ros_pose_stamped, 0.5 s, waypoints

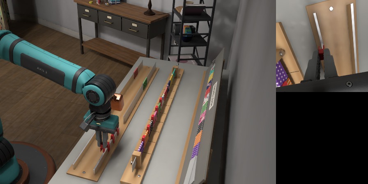R 646 132 84, 0 0 -100, -95 -33 0, 9. Camera 1203 -444 799, -49 69 -53, 81 59 2
pose: {position: {x: 0.6455, y: 0.1325, z: 0.0843}, orientation: {x: 0.814, y: -0.581, z: -0.001, w: 0.001}}
gripper: {position: 0.0090}

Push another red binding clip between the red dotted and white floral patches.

pose: {position: {x: 0.6442, y: 0.2378, z: 0.1376}, orientation: {x: 0.814, y: -0.581, z: -0.001, w: 0.002}}
gripper: {position: 0.0062}
